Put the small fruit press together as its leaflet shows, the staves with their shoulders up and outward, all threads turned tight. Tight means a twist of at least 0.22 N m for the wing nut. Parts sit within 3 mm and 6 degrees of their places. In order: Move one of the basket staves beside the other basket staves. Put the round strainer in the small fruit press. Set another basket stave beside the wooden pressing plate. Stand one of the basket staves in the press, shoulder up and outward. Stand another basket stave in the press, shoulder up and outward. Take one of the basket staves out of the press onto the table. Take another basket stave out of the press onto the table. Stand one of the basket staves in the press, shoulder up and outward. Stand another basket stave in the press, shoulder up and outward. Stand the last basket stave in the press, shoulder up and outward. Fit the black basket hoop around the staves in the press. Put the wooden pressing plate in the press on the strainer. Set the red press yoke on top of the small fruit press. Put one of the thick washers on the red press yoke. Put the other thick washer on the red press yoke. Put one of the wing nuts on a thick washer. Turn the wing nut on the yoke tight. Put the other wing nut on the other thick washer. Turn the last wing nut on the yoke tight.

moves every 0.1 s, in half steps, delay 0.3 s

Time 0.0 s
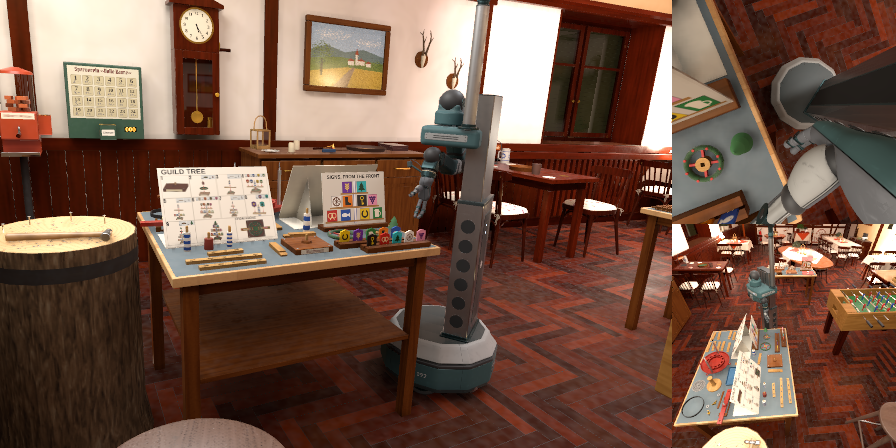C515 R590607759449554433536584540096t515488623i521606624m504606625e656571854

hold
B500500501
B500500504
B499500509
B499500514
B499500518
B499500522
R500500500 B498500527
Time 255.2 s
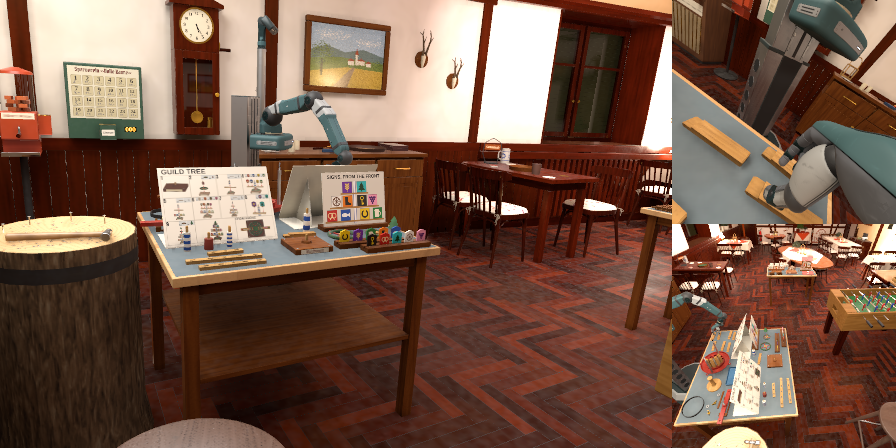C515 R489622872481598489449500586019t515523624i516571626m506543574e474506896

R500502500
hold
hold
R501520497
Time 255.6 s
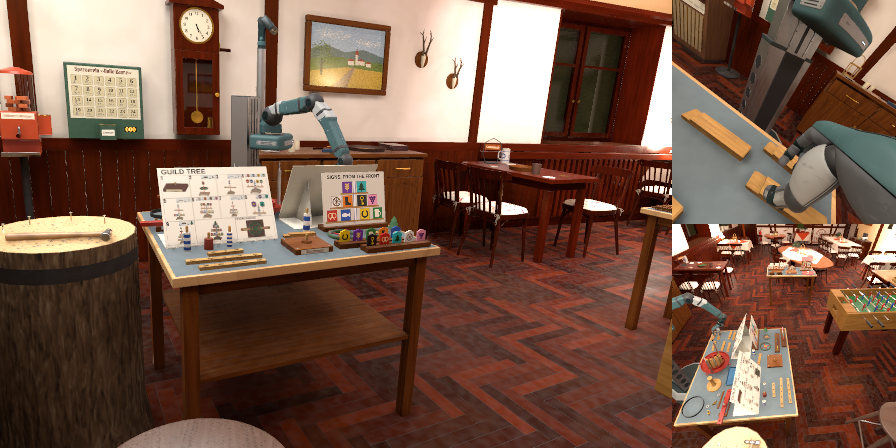C515 R490625873482598489448500586019t515523624i516571626m506543574e474507896

R502538495
R502542495502498499500
R502534495
R501520497
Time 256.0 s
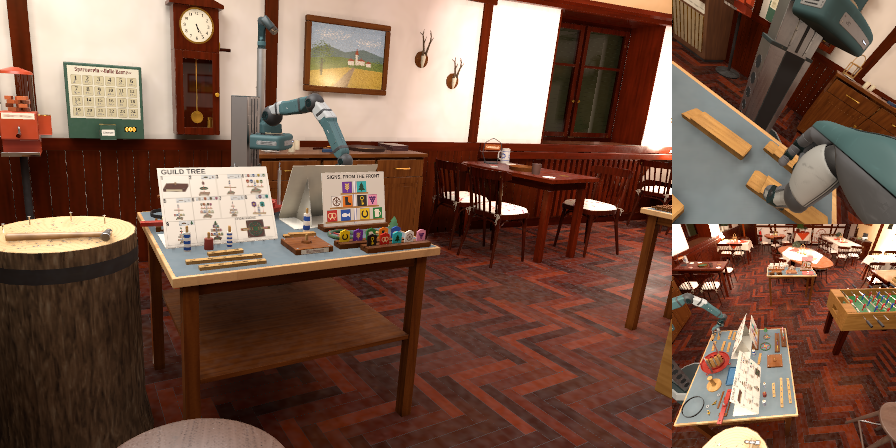C515 R490628873482598489448500586019t515523624i516571626m506543574e475511895

hold
hold
Rt500503501i500494500
Rt500503500
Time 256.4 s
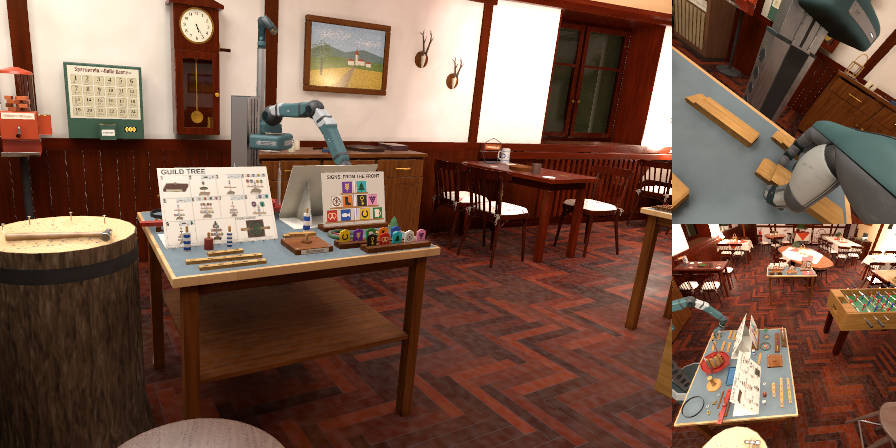C515 R490634872483598490448500585019t515523624i516571626m506543574e475516894

R501500502t500504500i500494500
Rt500506500i500494500
Ri500494500
Rt500502499i500497499
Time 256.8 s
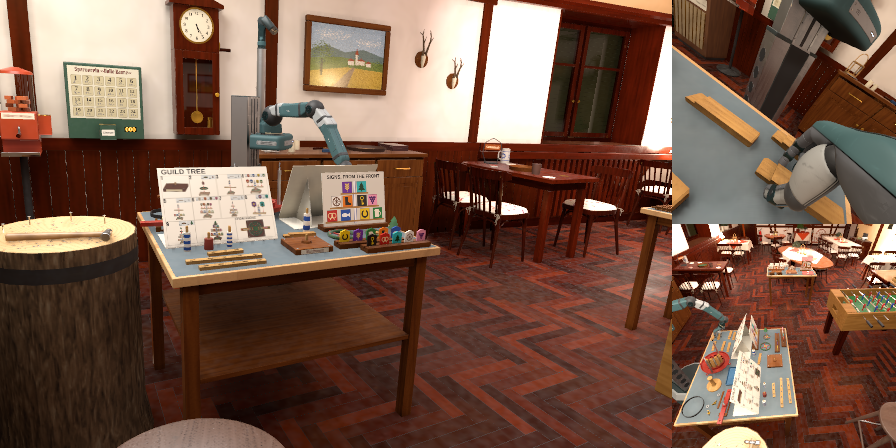C515 R490633872483598490448500585015t515525625i516566626m506543574e475515895

Rm500500498
R500494500
R502482499m500500497
R505468502498500501500
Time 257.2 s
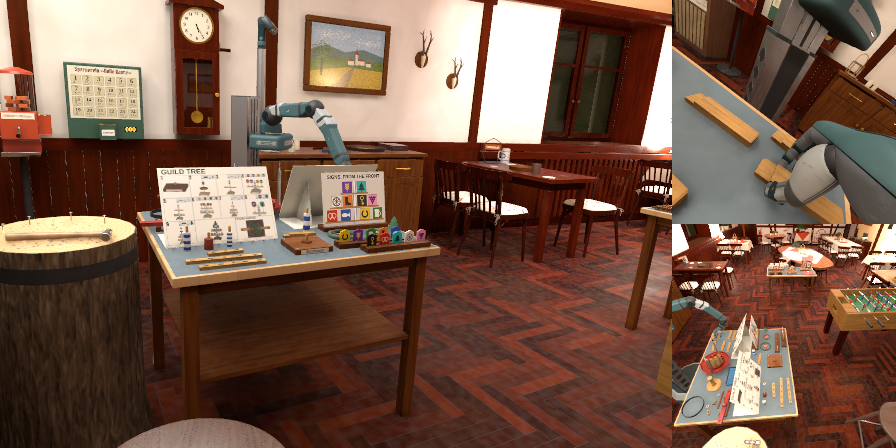C515 R490633872483598490447500585013t516526625i515564626m506543574e475515895

R510458506
R516452510497500504500
R521450512498500505500
R526452516497500508500
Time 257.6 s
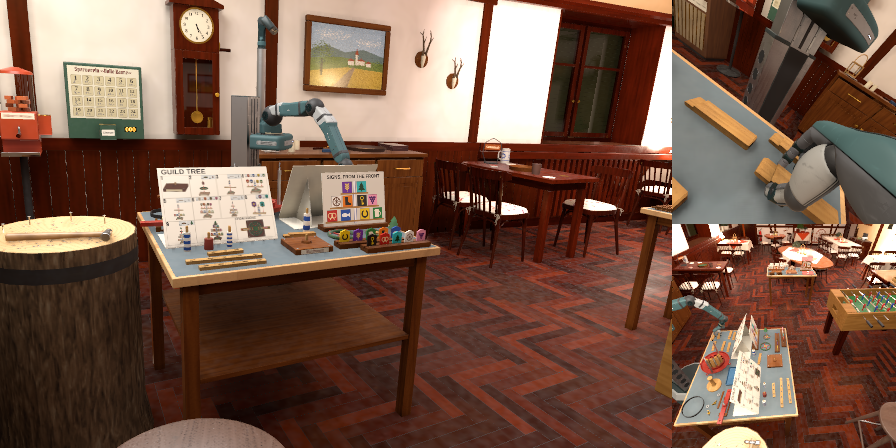C515 R491629872483598489448501585013t515526624i515564625m506544572e475510896

R531456518497500508500
R537462522495500509500
R540468523495500509500
R543474523494500510500
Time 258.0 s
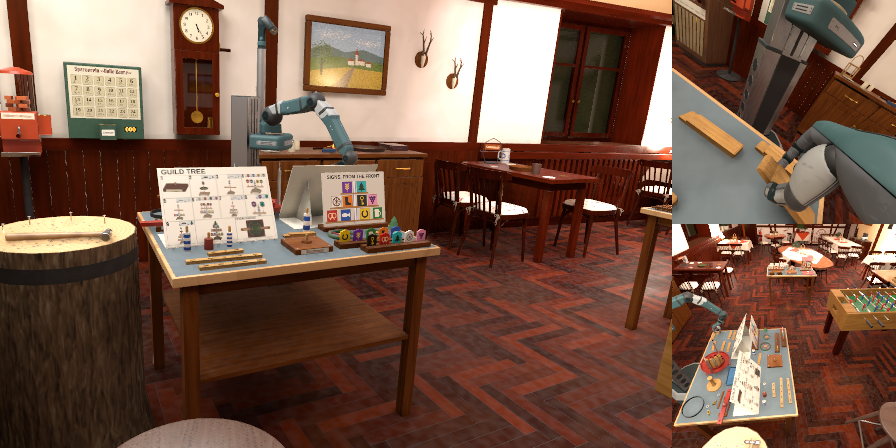C515 R496618875479597487448500585013t516526624i515564625m506544571e478505901

R545480527494500510500
R547486528495500512500
R549490527495500512500
R549498527495500512500
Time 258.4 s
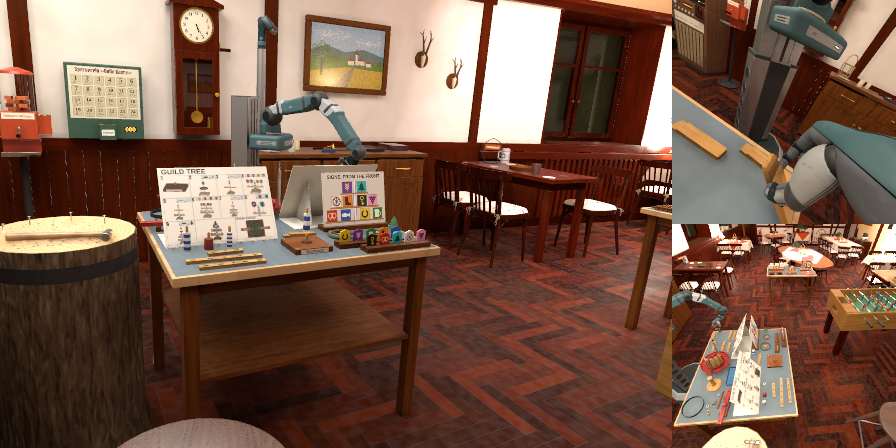C515 R504611881472594483448500585013t516526624i515564625m506544571e482506907

R546504526494500510500
R537508522494500510500
R526506516496500506500
R512504507
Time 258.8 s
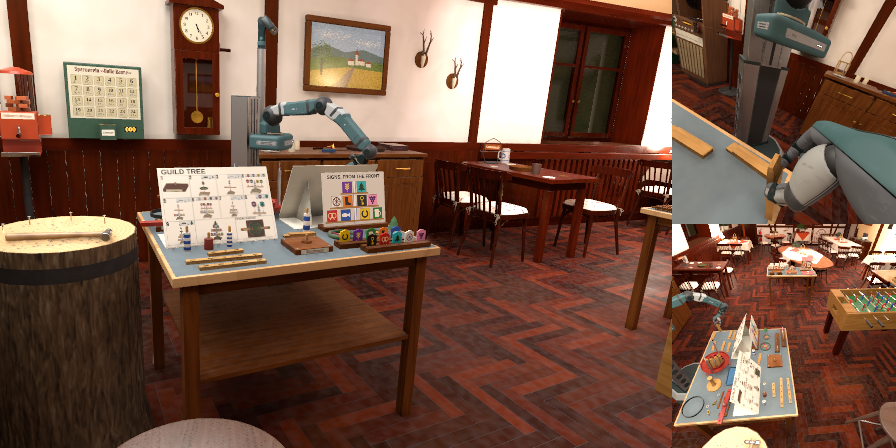C515 R515610887464591478447500585013t516526624i515564625m506544571e488515912

hold
hold
R500500500
hold
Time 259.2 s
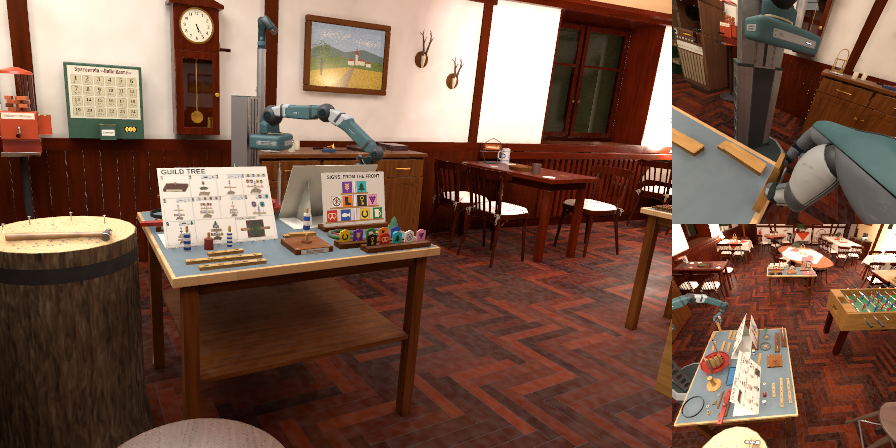C515 R519610890461589476447500585013t516526624i516564625m506544571e490519914

R494488496496506500500t500506499i501495499m500500499
R482466486490512498500t500509499i501492498m500500497
R461458475480524496500t500509498
R437466462470542493500t501510498i501490497m500500497
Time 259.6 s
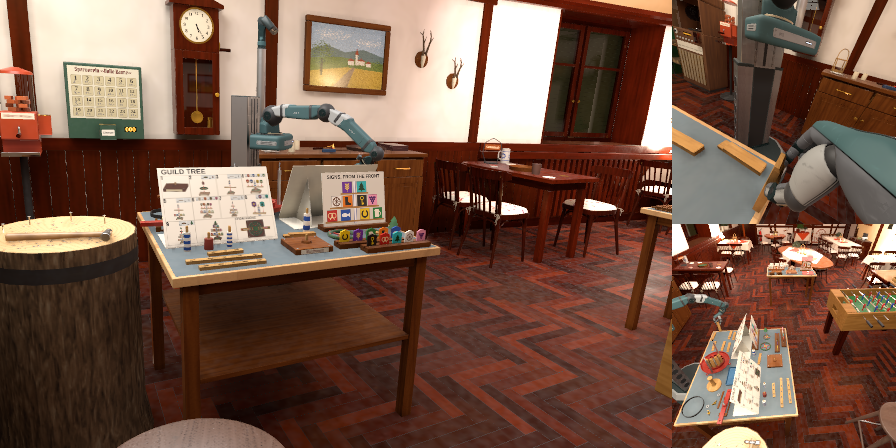C515 R519610890461589476448500585013t516526624i516564625m506544571e489518914

R423474458462552492500m500500497
R420476459462556492500t501511497i501488496m500500497
R421478463465558493500t501513497i502487496m500500497
R421478467465558493500t501515496i502485495m500500497
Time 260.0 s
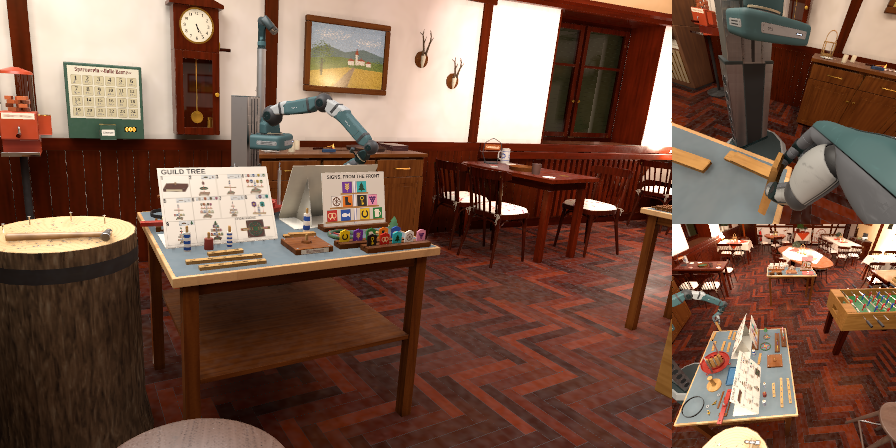C515 R509603883458586470469518593011t515527624i516563625m506544568e481498909

R421478472467560492500t502517495i503483494
R423478475470560493500t502519494i503482493m500501498
R424480477471560492500
R424480482471562492500i503482494
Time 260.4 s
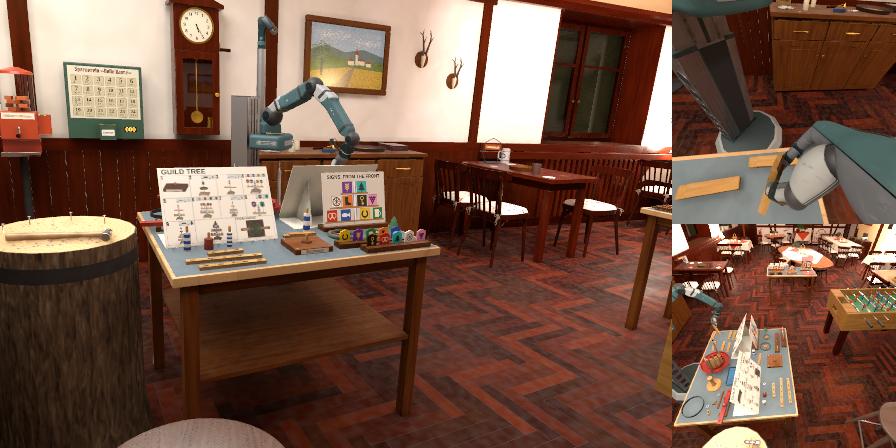C515 R492598875449580468512544589011t515527624i515563625m506544564e468481906

R424478486473562491500
R426478490473562491500
R430478490475562490500
R434478488477562489500
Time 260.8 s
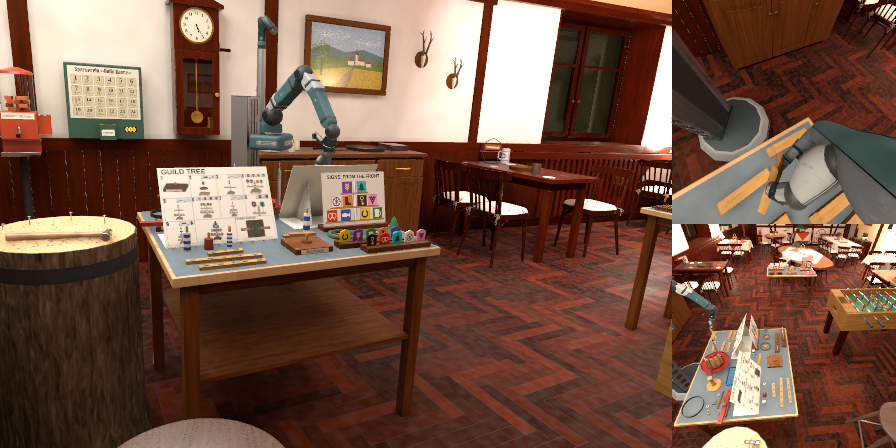C515 R475594870441577476552559562011t515528624i515563625m506545563e453468906

R438478484477564489500
R442478477479564488500
R447478466479562488500
R451480455478562486500t501515496i503484495
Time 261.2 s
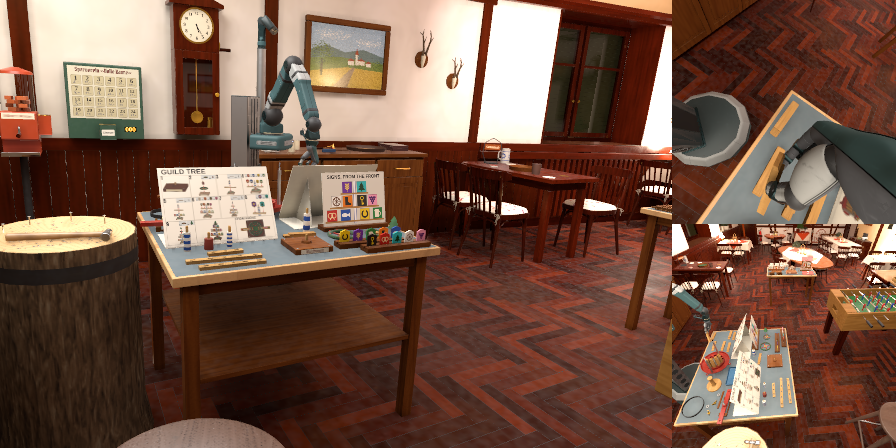C515 R459589868439579490576561520011t515528624i515563625m506545563e440459910

R451480446477562485500t501517495i503482494
R449478442479562484500i503481493
R446478440479562484500t502518495
R444478441478562482500
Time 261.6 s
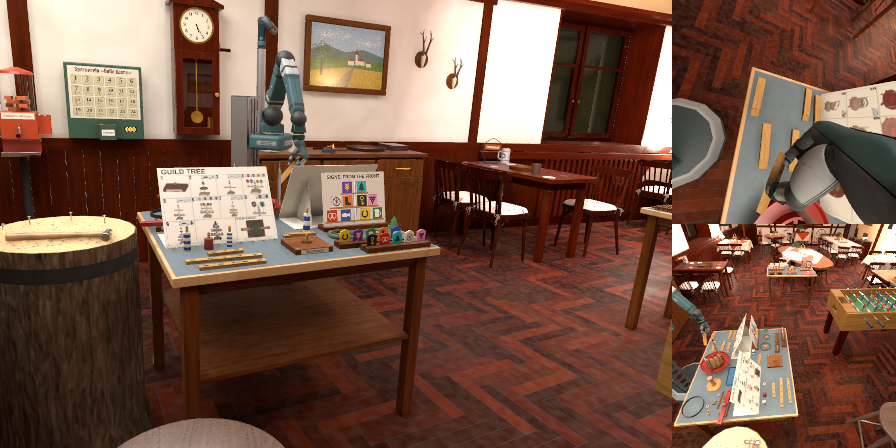C515 R449585860447584505580552472011t515528624i516563625m506545563e430455912

R438478442477562480500
R435478445477560480500
R430480448474560479500
R426480450474558479500
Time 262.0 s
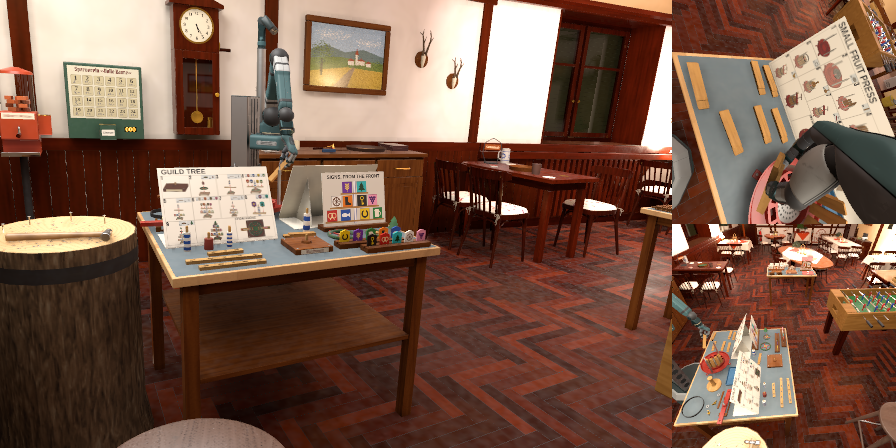C515 R439581848463592512563535430011t515528624i515563625m506545563e423453913

R422478451473558477500
R419478453472558476500
R416480457472556476500
R412482461472556474500
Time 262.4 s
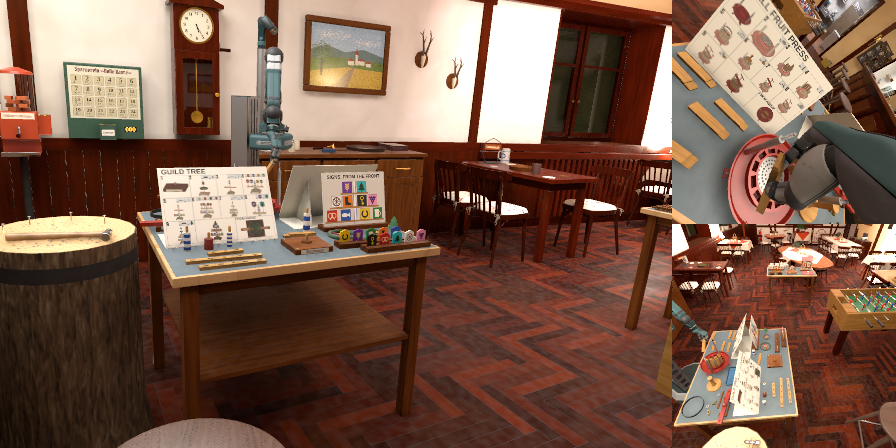C515 R425576836484598508528512405011t515528624i515563625m506545563e417452914

R417484467472548476500
R432486475478538482500
R453492485483524488500
R469496491490514494500t501515496i502484495
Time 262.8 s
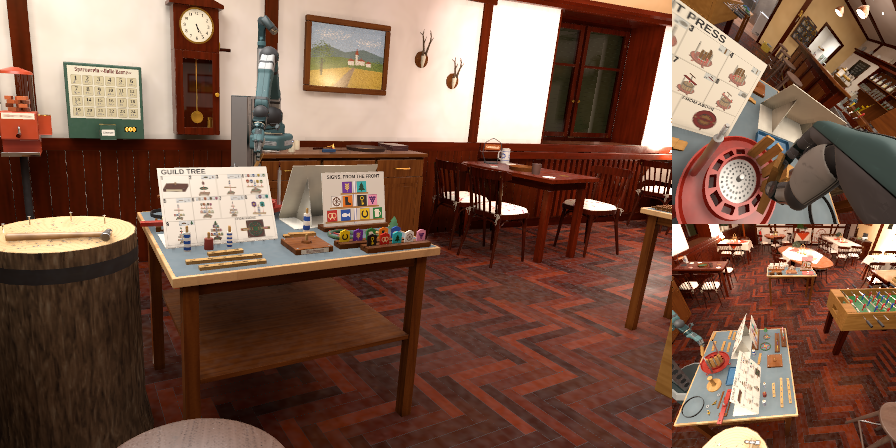C515 R409572826504599490486491401011t515528624i515563625m506545563e411453913

R482498495494508496500t501513496i502486496
R490498498t500507498i501492498m500500499
R494500501498502501500
hold
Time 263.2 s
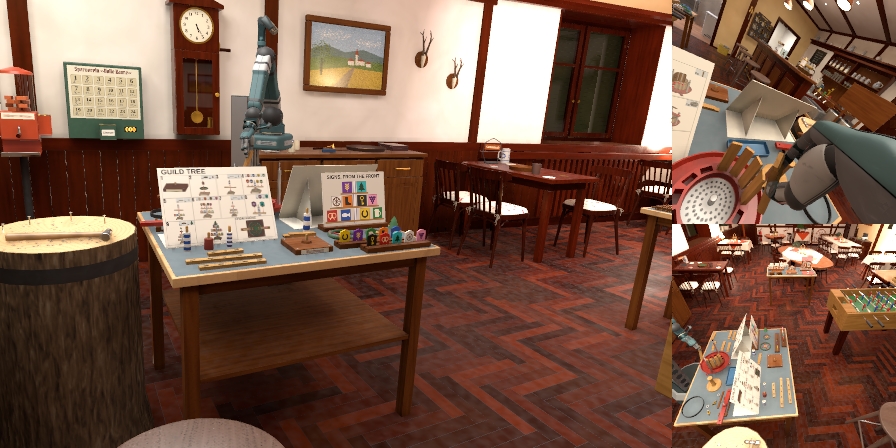C515 R401570822510597479469483406011t515528624i515563625m506545563e408453912

hold
hold
R506518499500500500500
R510536497500498500500
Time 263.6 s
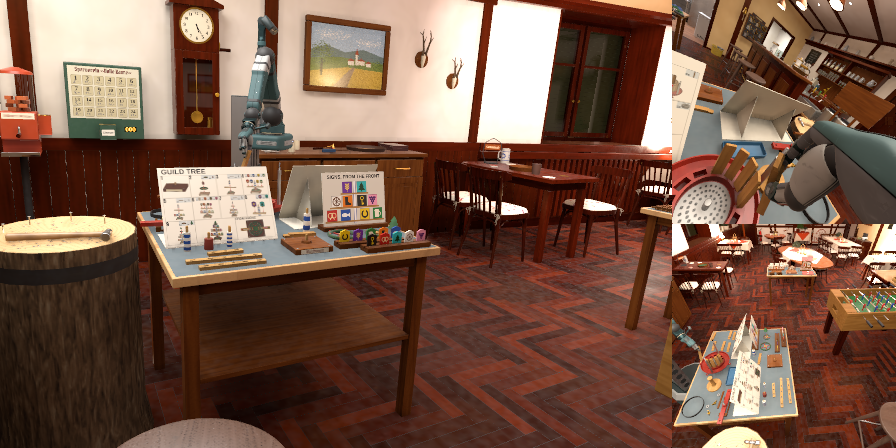C515 R400570822510597477468481407012t515527624i515563625m506545562e408453912

R512546496500498500500
R512548496
R513548498497498499500
R513546498
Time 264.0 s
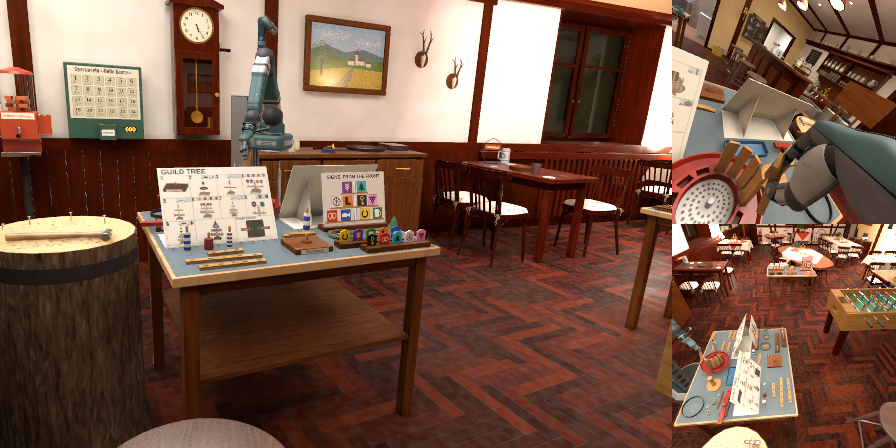C515 R401575822510597477469482407012t515527624i515563625m506545562e408456907

R511540499
R508530498500498500500
R506518499
R504510500
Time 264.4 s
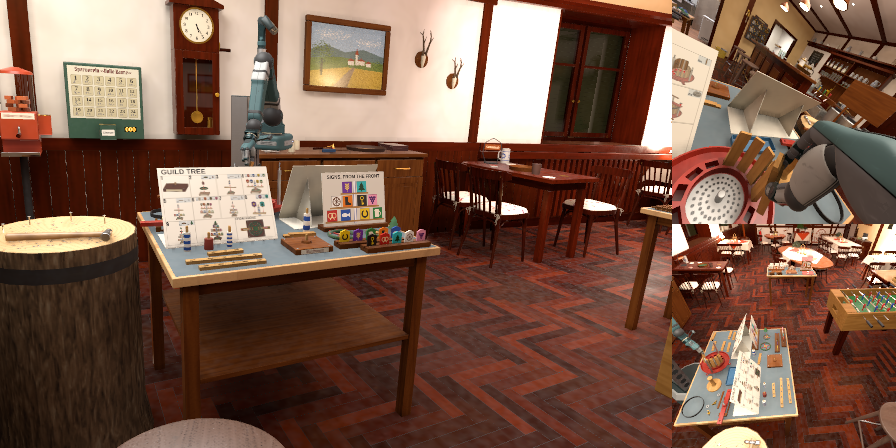C515 R404585821511597477470481407012t515527624i515563625m506545562e408462899

R502504499
R502502499
hold
hold
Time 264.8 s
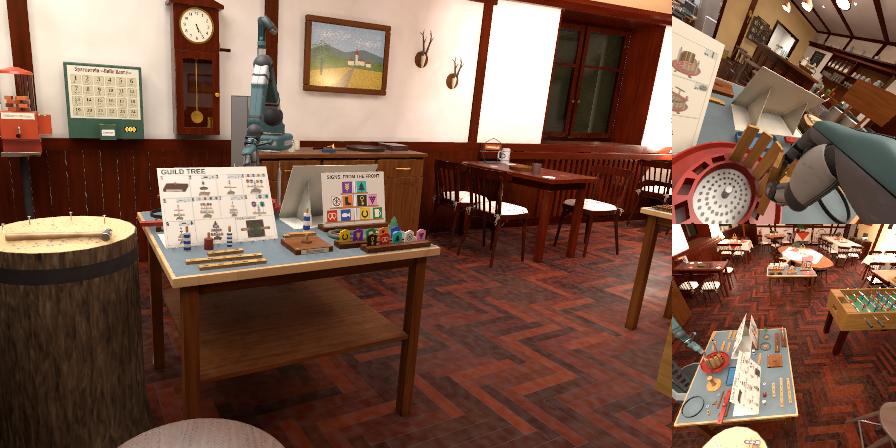C515 R405589821512597477471481406012t515527624i515563625m506545562e408464897

hold
R497512499
R496522496
R496524496
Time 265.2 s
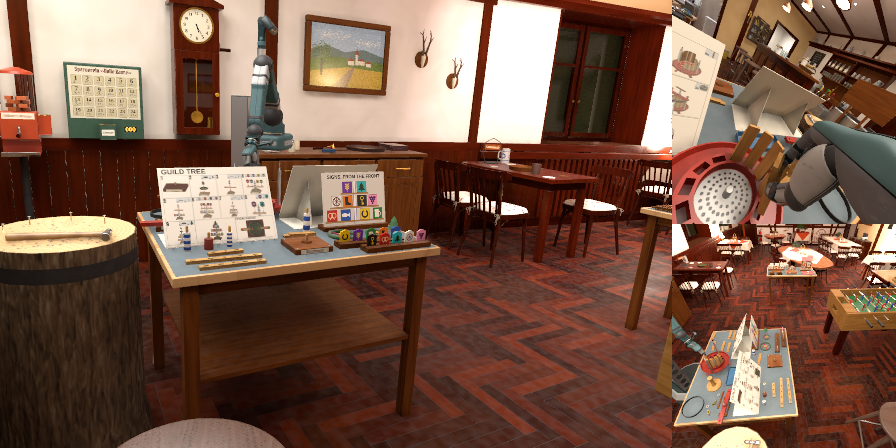C515 R405589821512597477471481406012t515527624i515563625m506545562e408464897

R496520496
R496516496497502499500
R495512494
R496508496500500500500
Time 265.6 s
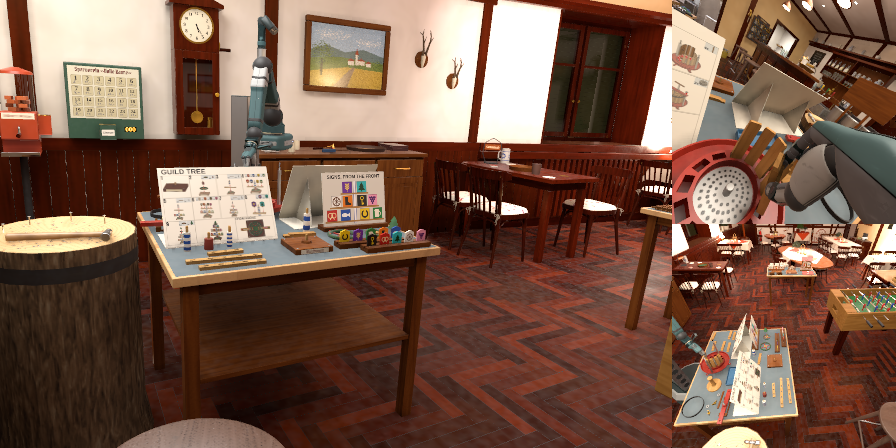C515 R404593820511597477471481406012t515527624i515563625m506545562e407467893

R500502500
R505500506
R509500509500498500500
R507502505
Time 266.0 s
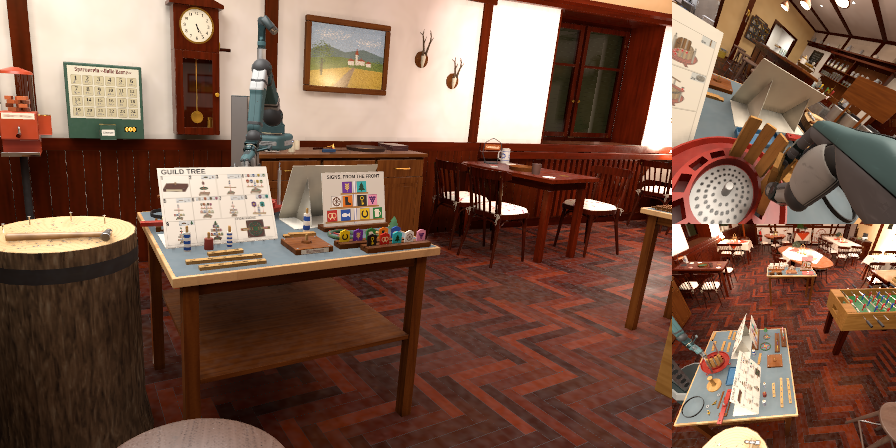C515 R403596819511596476470480407012t515527624i515563625m506545562e407469891

R503504501
R500506500
R497506499
R487504500505500502500
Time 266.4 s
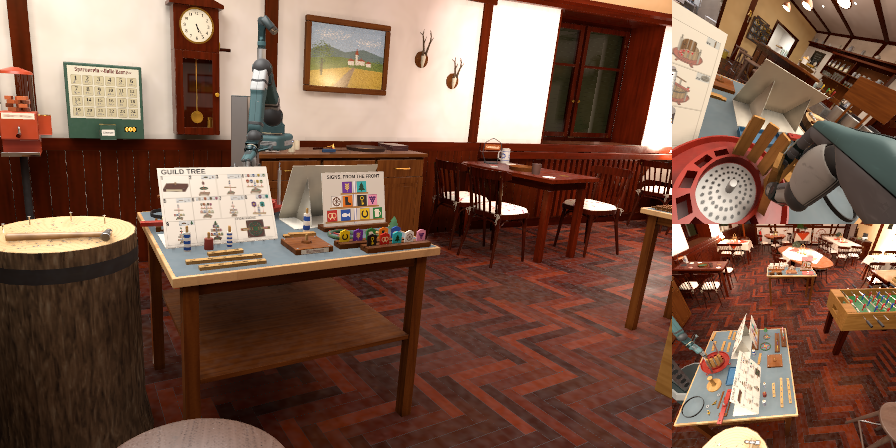C515 R405596820512596476471480406012t515527624i515563625m506545562e407469891

R476502501511502504500
R470504499513502503500t501508499
R469506495514502502500
R475504494513500503500
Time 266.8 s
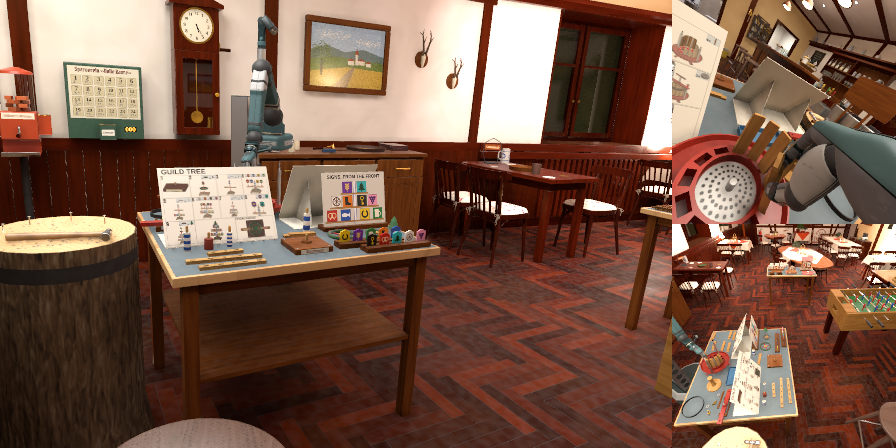C515 R403597820511597479471482406012t515527624i515563625m506545562e406469891

R482502495510500502500
R489502496507500501500
R494502496
hold
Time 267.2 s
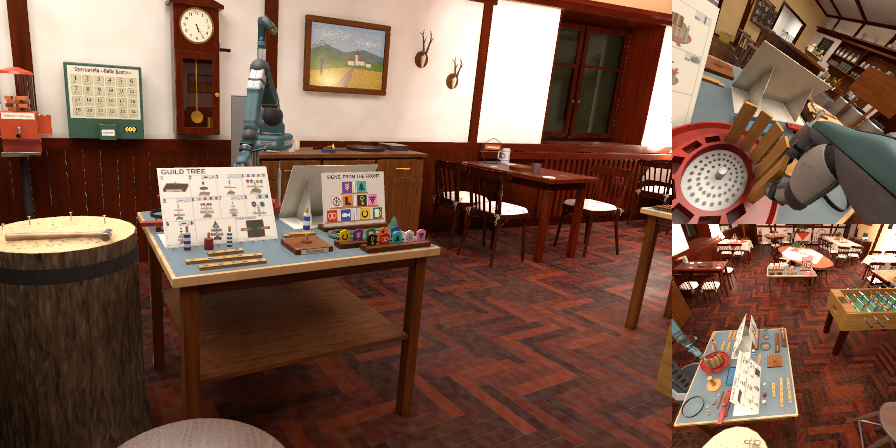C515 R397598819509599488470491405012t515527624i515563625m506545562e404469891

hold
R498498501
hold
hold
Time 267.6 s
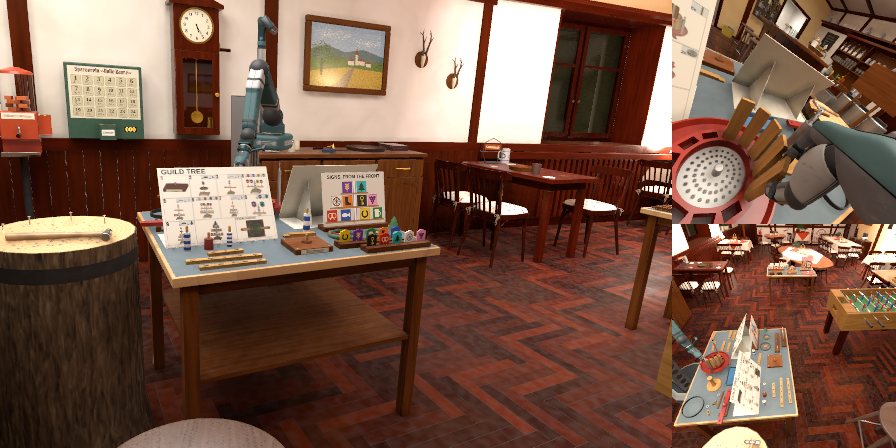C515 R396598819508599490470493405012t515527624i515563625m506545562e404470891

hold
R500504500502500499500
R500508500t501506498i501494498
R499506498502500499500t500502500i500498500
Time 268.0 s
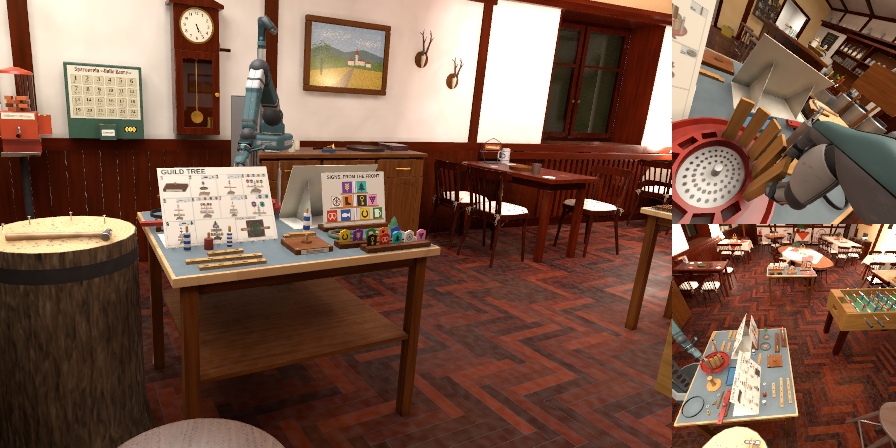C515 R396598819508599490470493405012t515527624i515563625m506545562e403470891

Rt500499500i500502500
Rt500496500i500504500
Rt500495500i500505500
hold
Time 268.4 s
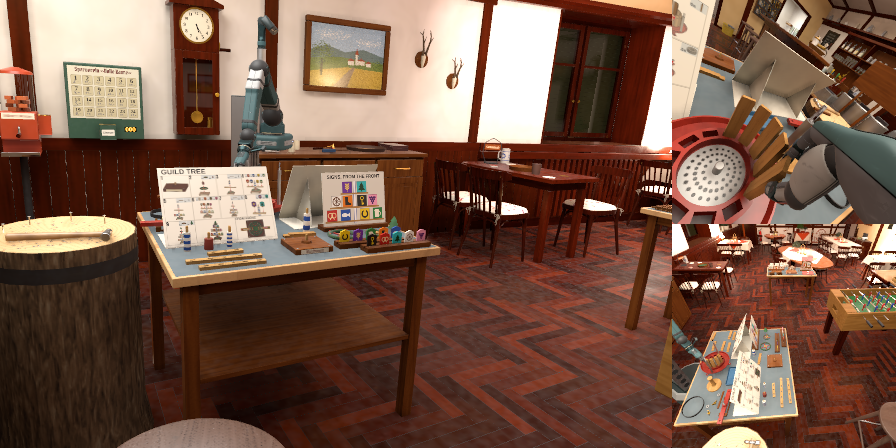C515 R396599819509599491470494405012t515527624i515563625m506545562e403470891

Rt500498500i500504500m500499503
Rm500499506
Rt500501500m500500507
Rm500500506
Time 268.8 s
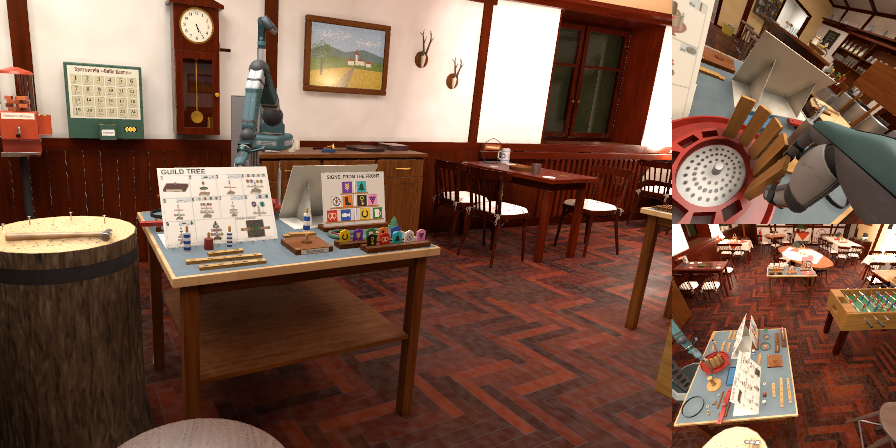C515 R396599819509599491470494405019t515522625i515568625m506545562e403470891

Rm500500504
Rm500500502
Rm500500501
R501496502
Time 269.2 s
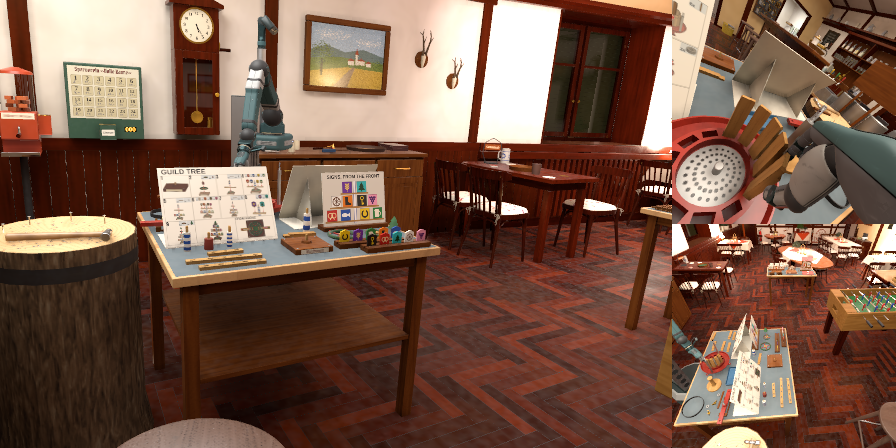C515 R396599819509599491470494405019t515523624i515570625m506544570e403470891

R498474501
R499450503501498502500
R509438509507490505500m500500501
R525440514513480509500m500500502
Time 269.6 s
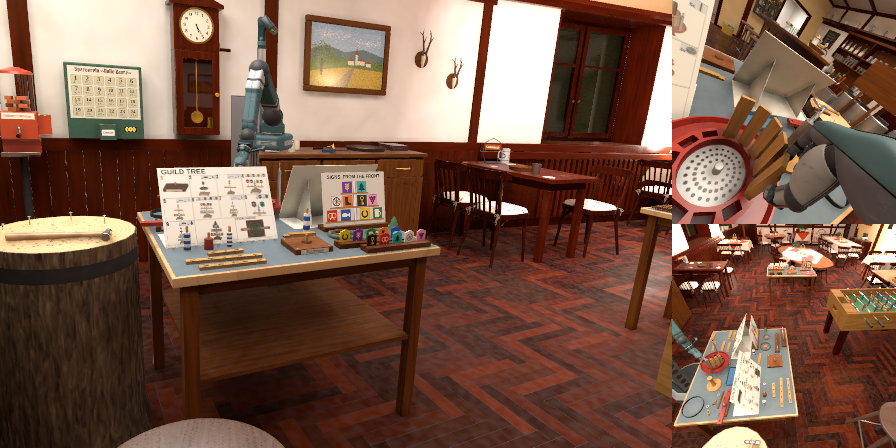C515 R396598819509599491470494405019t515523624i515571625m506544571e404469892

R544446521520466517500
R559452529524452522500m500500502
R565454533527446523500m500500502
R564454535529444522500
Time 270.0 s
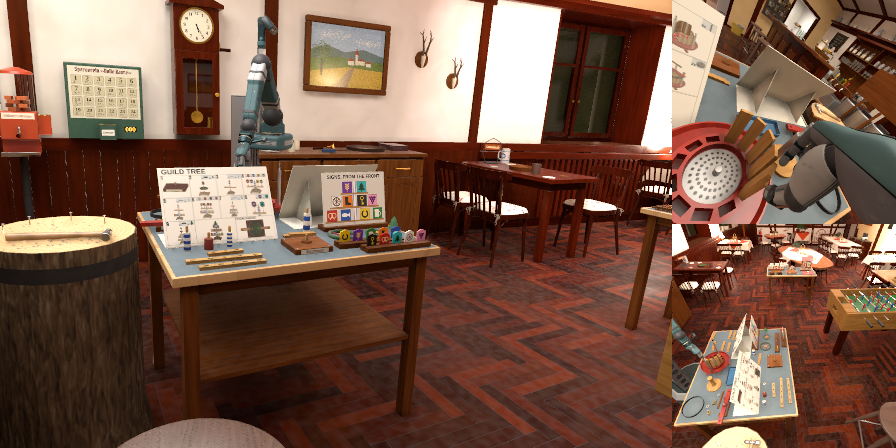C515 R399586822504600498480499402019t515523624i515571625m506544572e407460902

R563456538529442522500
R562456539528440520500
R562460539525440519500
R560468540524440517500
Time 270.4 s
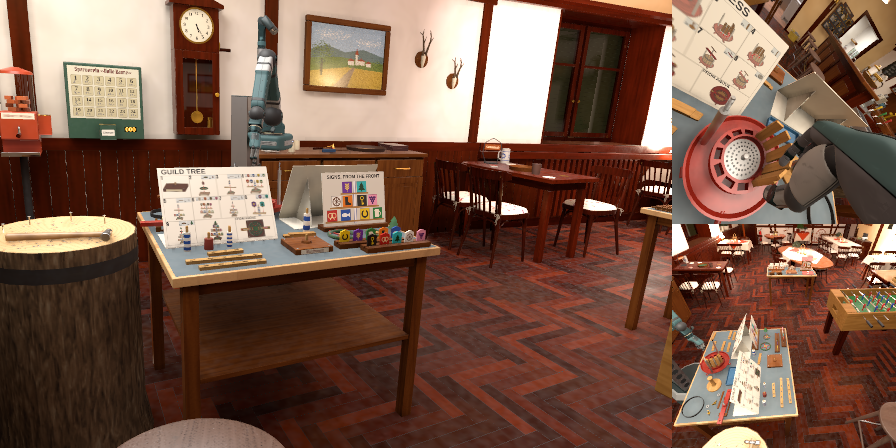C515 R411576830484598514519517403019t515523624i515571625m506543574e413454910

R559482538523440515500
R560496535525440514500
R561512533524438513500
R562526530521438512500
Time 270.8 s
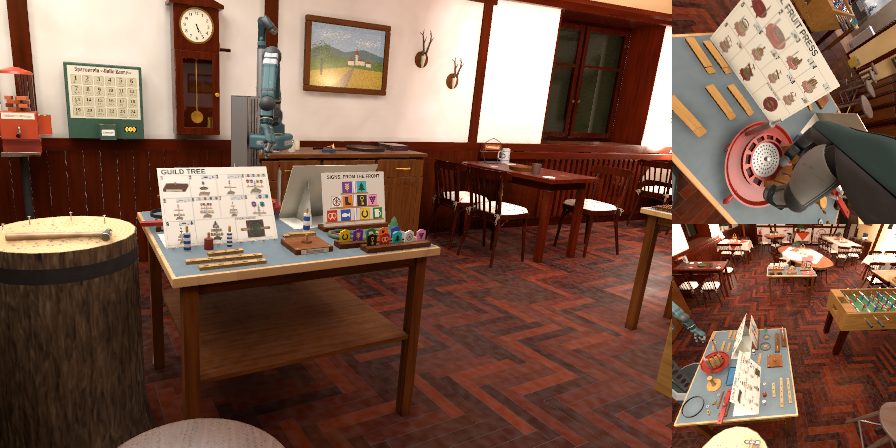C515 R422568839462591518554538425019t515523624i515571625m506543574e418451915

R562538530521438510500
R561546528522438509500
R559550529522440509500
R557552530521440507500
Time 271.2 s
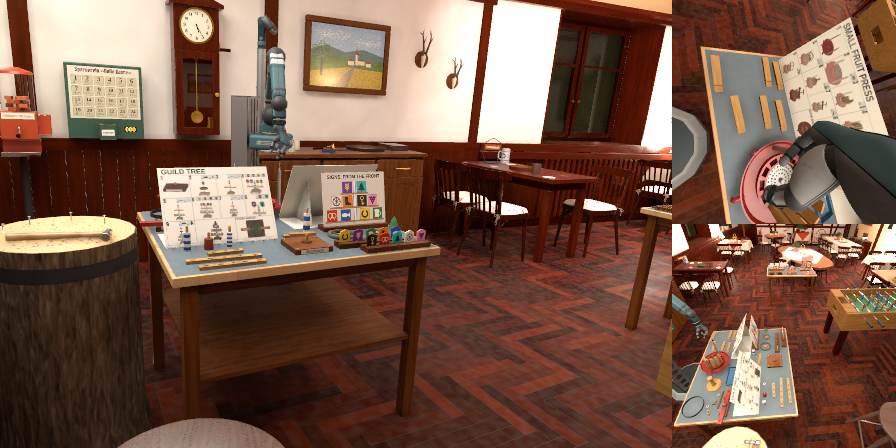C515 R433571846446584511576554463019t515523624i515571625m506543574e424454911

R553550532521438505500
R550550533521438505500
R548550534522438505500
R546550535524438504500
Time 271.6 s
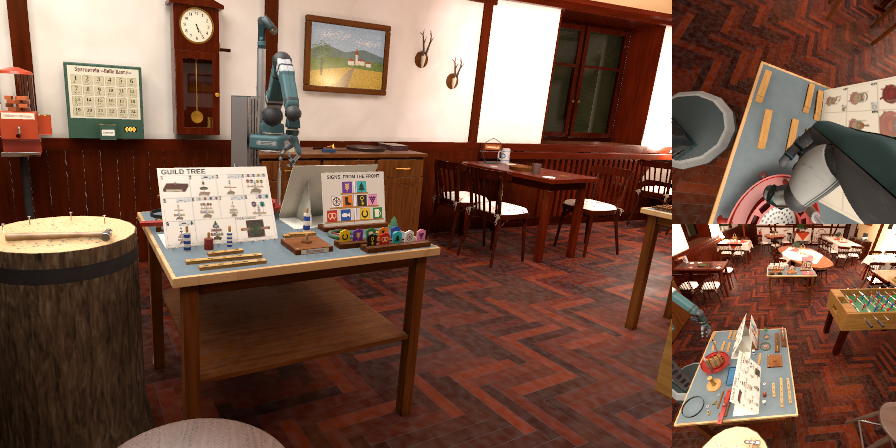C515 R446582852439579497579561509019t515523624i515571625m506543574e434461904

R545550536524440504500
R541550538525440501500
R539550539525440501500
R539550539527440500500
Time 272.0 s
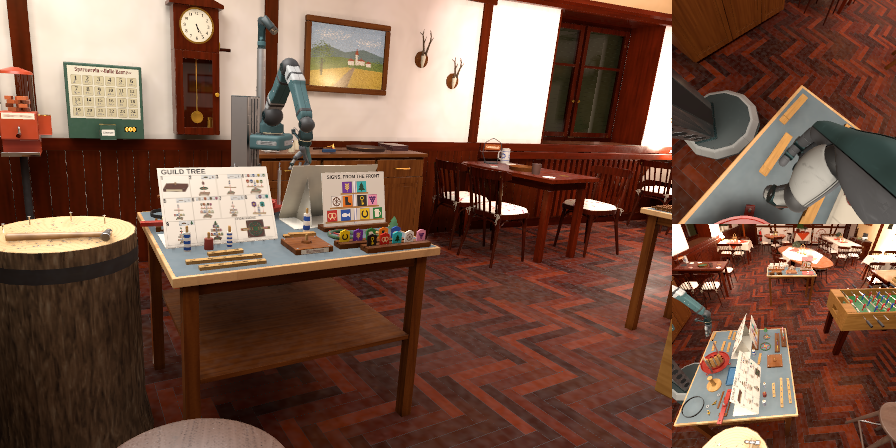C515 R456592859441579482561558554019t515523624i515571625m506543574e445469900

R537552540529442499500
R536552540529442499500
R534550541530442498500
R534550541532444497500
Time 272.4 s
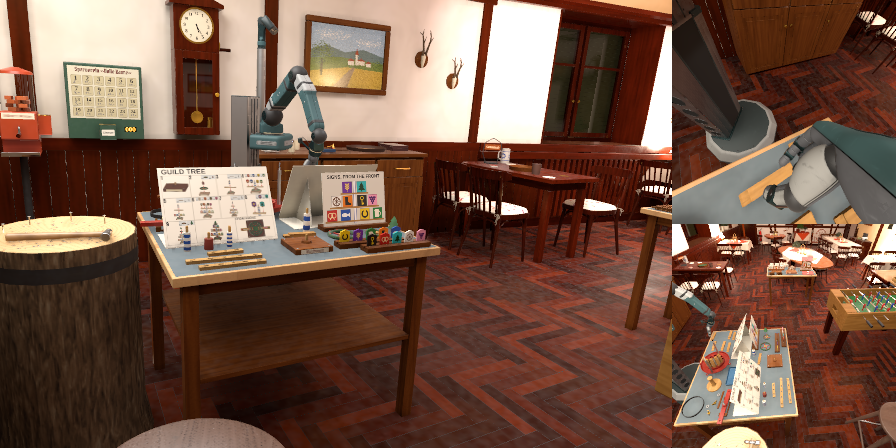C515 R466603868450583473529545585019t515523624i515571625m506543574e457479898

R532552542534444497500
R529552541534446497500
R524542535530458498500
R518532527523468497500
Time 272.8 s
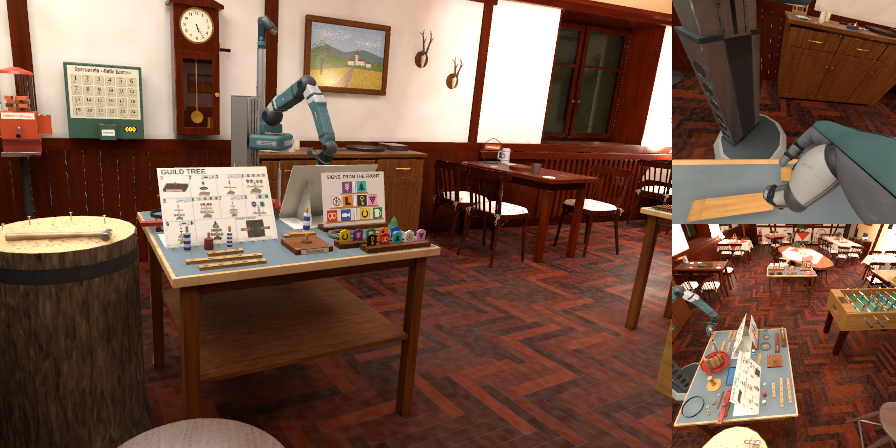C515 R474615877462589475489523597019t515523624i515571625m506543574e468491898

R511522517514480497500
R507512510509488500500
R503506505506494499500
R501504502504496498500
